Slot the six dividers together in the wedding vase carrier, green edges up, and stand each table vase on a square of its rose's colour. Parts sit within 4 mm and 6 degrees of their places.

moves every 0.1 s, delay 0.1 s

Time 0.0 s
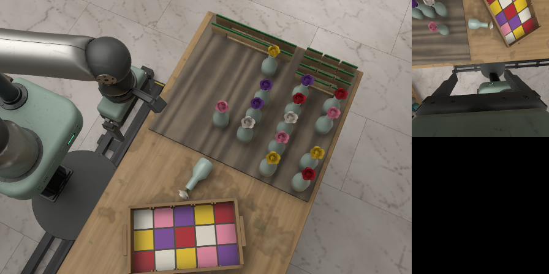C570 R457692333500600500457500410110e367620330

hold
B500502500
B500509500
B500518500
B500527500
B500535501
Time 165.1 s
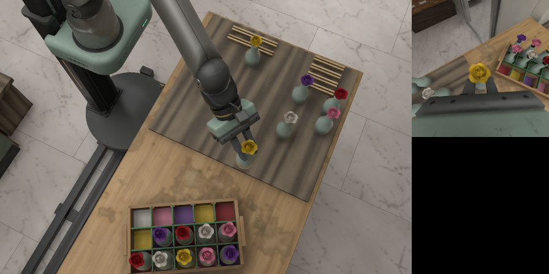C570 R521718317539574445418500442021e451632413

R452481483500507500500
R453482481500507500500
R454484478500508500500
R456486474500508500500
R457488470500507500500
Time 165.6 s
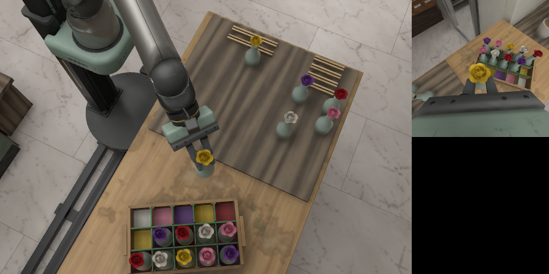C570 R495708307531574441411500454021e438627414

R459489467500507500500
R460492465500507501500
R463496463500507501500e503506482
R464500461500507500500e504508478
R465508462500507500500e503510474
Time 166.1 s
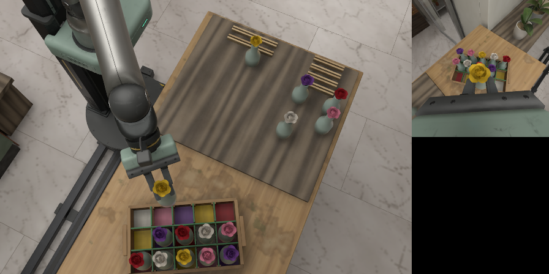C570 R473704288522575437406500466021e435627407

R466516463499507500500e502511472
R471526468499506500500e502513471
R476536474500505500500
R483543483500504500500
R490545490499503500500
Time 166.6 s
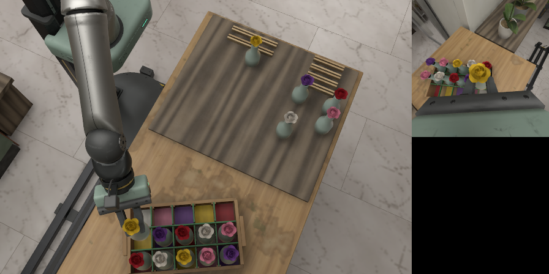C570 R456718271515575435403500477021e436634391

R495538496499502500500
R498528499
R500513501
R500504501
hold
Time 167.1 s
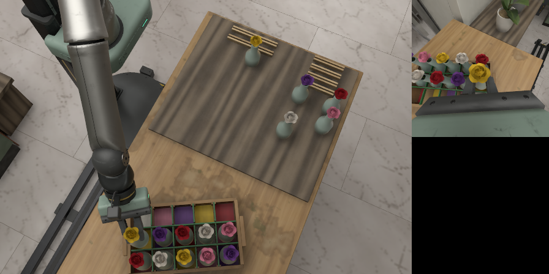C570 R455733269514574434402500480021e435640382

hold
R500502500
R500504501
R500509501
R500513500
R500519500
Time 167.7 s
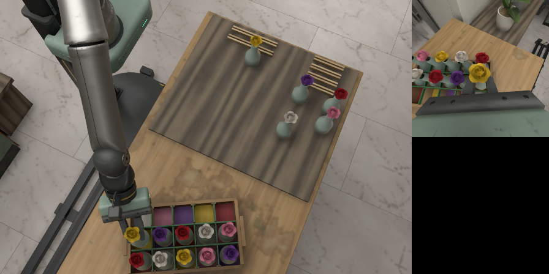C570 R455735269514574434402500480021e435640381

R500523500
R500522500
R500516500
R500510501
R500506500
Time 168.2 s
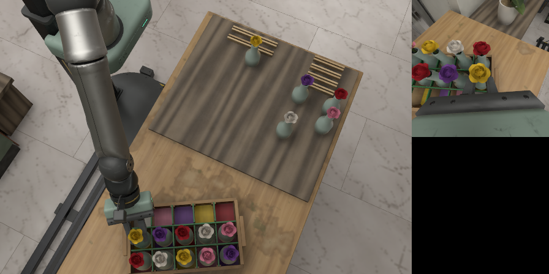C570 R455746269513574434402500480021e433644375

R500502500
hold
hold
R500500500500500500521
hold
hold
